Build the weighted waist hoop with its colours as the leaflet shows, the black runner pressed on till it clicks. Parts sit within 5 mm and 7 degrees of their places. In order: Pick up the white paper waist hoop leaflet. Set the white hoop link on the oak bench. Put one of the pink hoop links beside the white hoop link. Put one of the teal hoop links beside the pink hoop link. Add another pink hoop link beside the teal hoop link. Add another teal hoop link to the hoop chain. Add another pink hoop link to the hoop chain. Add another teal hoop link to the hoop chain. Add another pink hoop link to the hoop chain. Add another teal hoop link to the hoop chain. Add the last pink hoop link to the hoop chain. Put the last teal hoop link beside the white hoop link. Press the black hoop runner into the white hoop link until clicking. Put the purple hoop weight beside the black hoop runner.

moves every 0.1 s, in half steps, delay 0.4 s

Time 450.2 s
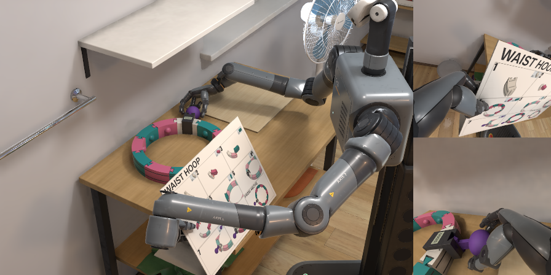C535 R482791721470565430409502542072t517502624i528591625m506591625r487540566e599760704 L486761527566550556574449456000t517461624i524448626m506447624r487446621e560731502

R520414500500504500500
R534422506500508500500
R544452538501516499500
R549484569501526499500
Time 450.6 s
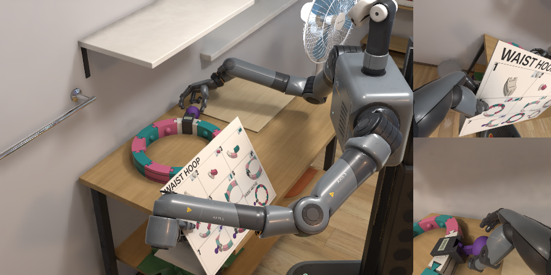C535 R482781721469565430409502542071t517503624i528591625m506591625r487540566e601758707 L486761527566550556574449456000t517461624i524448626m506447624r487446621e560731502

R555494580501530501500
R562494579501530501500
R566490575503530500500
R568488571503530500500
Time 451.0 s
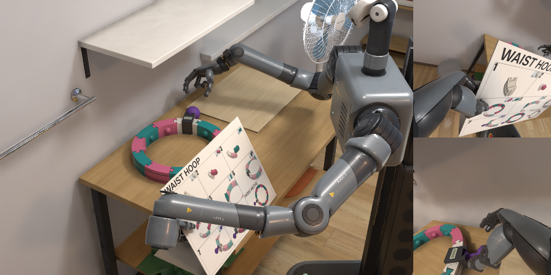C535 R490767727463566434414502551071t517503624i528591625m506591625r487540566e610757709 L486761527566550556574450456000t517461624i524448626m506447624r487446621e560731502

R568490565501530501500
R564494561500528500500
R550494552501522499500
R530496540503514500500
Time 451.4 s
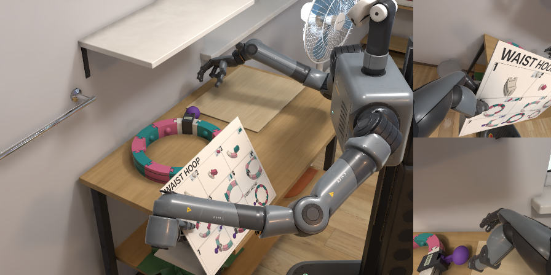C535 R503765744448566446428501569071t517503624i528591625m506591625r487540566e622757708 L486761527566550556574449456000t517461624i524448626m506447624r487446621e560731502

R512498521
R503500506500502500500
hold
hold
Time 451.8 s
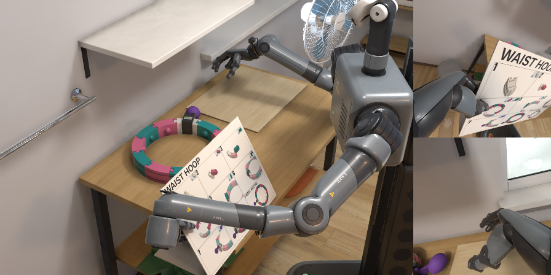C535 R515764757439567457442500582071t517503624i528591625m506591625r487540566e628758705 L486761527566550556574449456000t517461624i524448626m506447624r487446621e560731502

L505498509
L509498519
L514500526
L516500531
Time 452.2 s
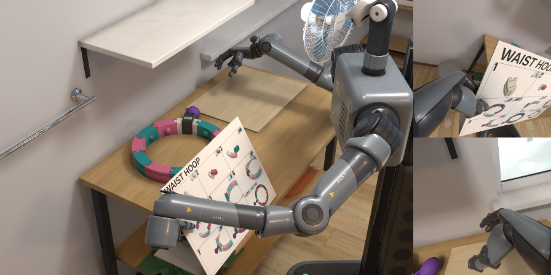C535 R515764759438567458444500583071t517503624i528591625m506591625r487540566e628758705 L486761527566550556574449456000t517461624i524448626m506447624r487446621e560731502

L522498543
L527498552
L531500559
L533500563
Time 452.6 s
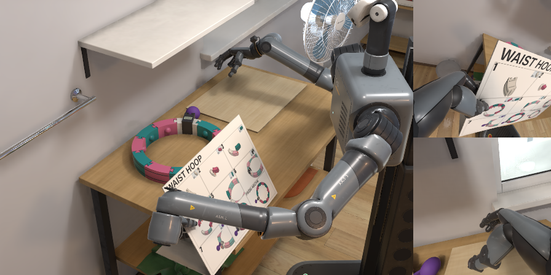C535 R515764759438567458444500583071t517503624i528591625m506591625r487540566e628758705 L487761530566550555574449456000t517461624i524448626m506447624r487446621e562733501

L532500566
L534498564
L534498564
L533500563
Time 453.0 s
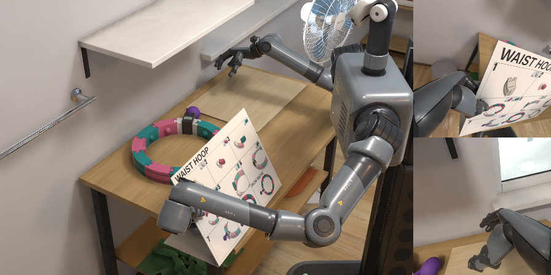C535 R515764759438567458444500583071t517503624i528591625m506591625r487540566e628758705 L494761543566550555575449457000t517461624i524448626m506447624r487446621e570740499

L531500562
L530498557
L524498546
L519500534
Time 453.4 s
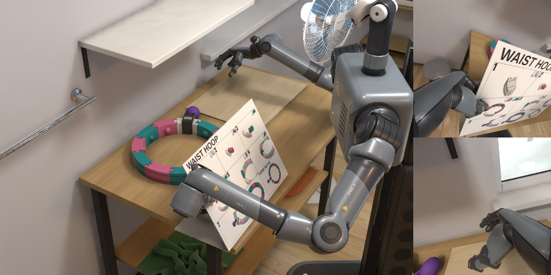C535 R515764759438567458444500583071t517503624i528591625m506591625r487540566e628758705 L500761555566550555575449457000t517461624i524448626m506447624r487446621e573743498

L512500524
L508498517
hold
L503500503
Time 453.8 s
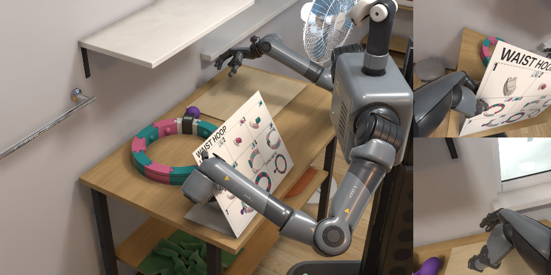C535 R515764759438567458444500583071t517503624i528591625m506591625r487540566e628758705 L507761568566550555575449457000t517461624i524448626m506447624r487446621e576747500

hold
hold
L503498500
L507498502
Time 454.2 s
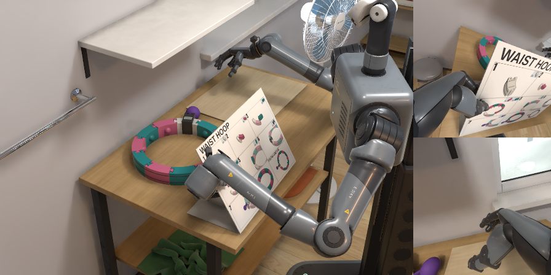C535 R515764759438567458444500583071t517503624i528591625m506591625r487540566e628758705 L508761571566550556575449457000t517461624i524448626m506447624r487446621e576747500

L511500500
L511500500500502500500
L508500500
L507498502
hold
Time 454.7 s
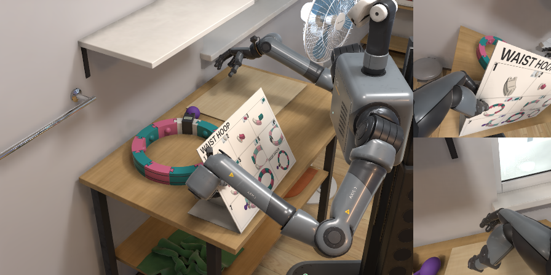C535 R515764759438567458444500583071t517503624i528591625m506591625r487540566e628758705 L509761572566550556575449457000t517461624i524448626m506447624r487446621e577748499

hold
hold
L500500500t503483493i499511496m500504498r500501499
Lt500499500i500501500m500501500r500501500
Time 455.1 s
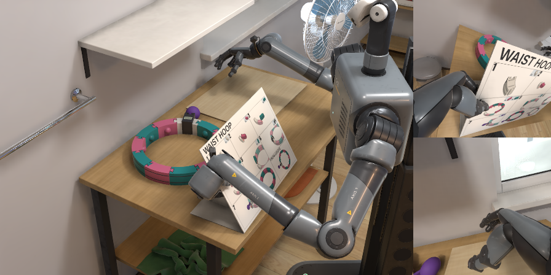C535 R515764759438567458444500583071t517503624i528591625m506591625r487540566e628758705 L511761572567550555574450456000t517461624i524448626m506447624r487446621e578748499

Lt500501500i500499500m500499500r500499500
Lt500501500i500497501m500498500r500498500
Lt500501499i500496500m500497499r500497500
Lt501502499i500496500r500497500
Lt500507499i501491499m500492500r499492500
Lt500512500i501488499m500487501r499488500
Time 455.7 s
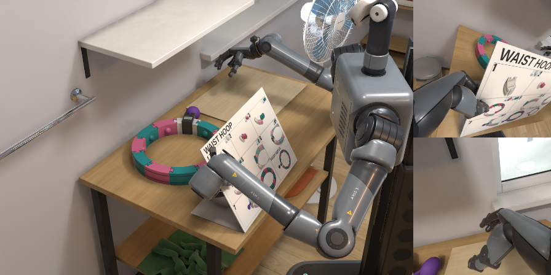C535 R515764759438567458444500583071t517503624i528591625m506591625r487540566e628758705 L511761572567550555574449456001t517463624i524446626m506446624r487446621e578748499

Lt500515500i501486499m500483501r499485500
Lt500514500i501486499m500485500
Lm500492500r499491500
hold
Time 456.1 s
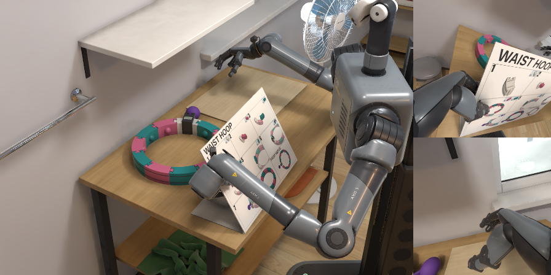C535 R515764759438567458444500583071t517503624i528591625m506591625r487540566e628758705 L511761572567550555574449456016t517469623i525437625m506437624r486437621e578748499

Lm500499500
hold
L496500490
L488500476
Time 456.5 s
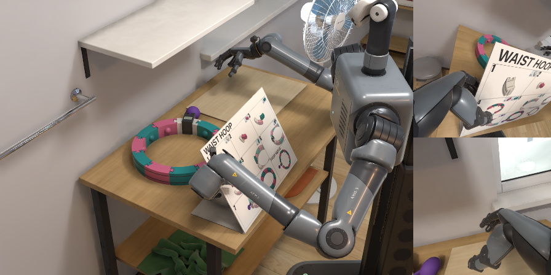C535 R515764759438567458444500583071t517503624i528591625m506591625r487540566e628758705 L511761572567550555574449456042t517483623i526423624m506423624r485424621e578748499

L478500463
L471500450
L467500443
L467500440
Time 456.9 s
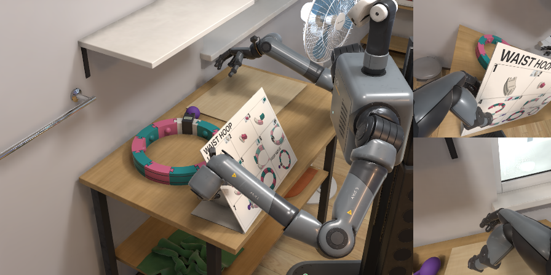C535 R515764759438567458444500583071t517503624i528591625m506591625r487540566e628758705 L510761570567550555574449456044t517483623i526423624m506423624r485423621e578747499

L469490444
L471472450
L475462457
L480464464
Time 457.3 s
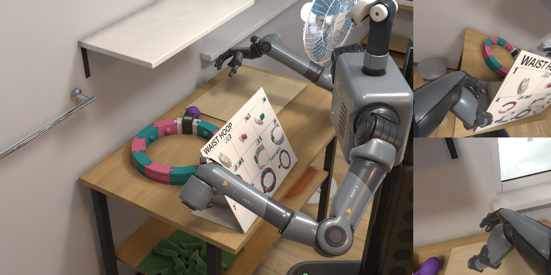C535 R515764759438567458444500583071t517503624i528591625m506591625r487540566e628758705 L503761558567550555574449456044t517483623i526423624m506423624r485423621e575744498

L485472473
L488478479
L492486486
L497494494
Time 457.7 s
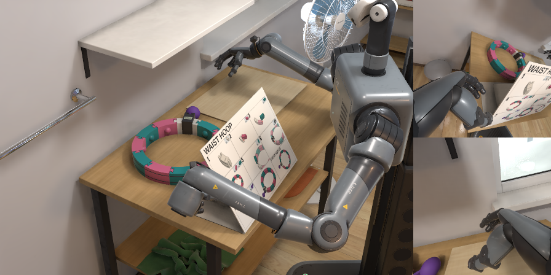C535 R515764759438567458444500583071t517503624i528591625m506591625r487540566e628758705 L498754548567550555574450456044t517483623i526423624m506423624r485423621e571739497

hold
hold
hold
hold
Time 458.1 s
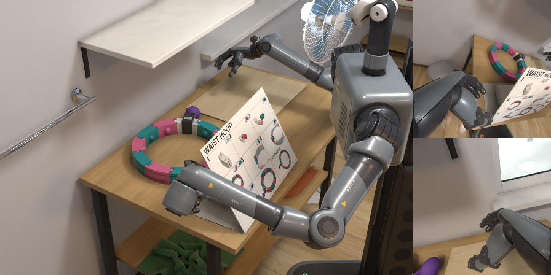C535 R515764759438567458444500583071t517503624i528591625m506591625r487540566e628758705 L496751545567550555574449456044t517483623i526423624m506423624r485423621e569737497

hold
hold
hold
hold
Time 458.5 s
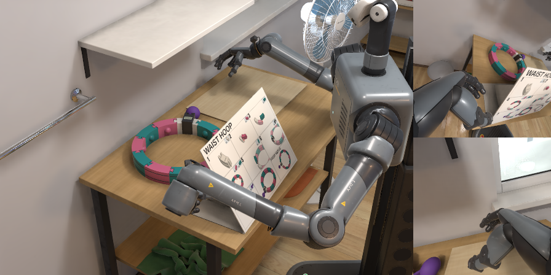C535 R515764759438567458444500583071t517503624i528591625m506591625r487540566e628758705 L496751545567550555574449456044t517483623i526423624m506423624r485423621e569737497

hold
hold
hold
hold
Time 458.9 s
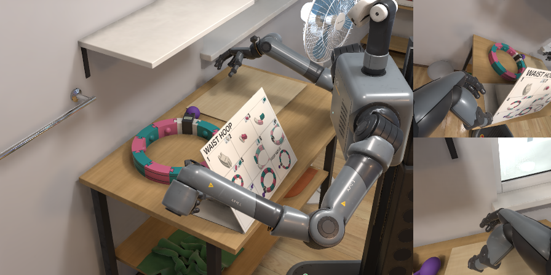C535 R515764759438567458444500583071t517503624i528591625m506591625r487540566e628758705 L496751545567550555574449456044t517483623i526423624m506423624r485423621e569737497

done
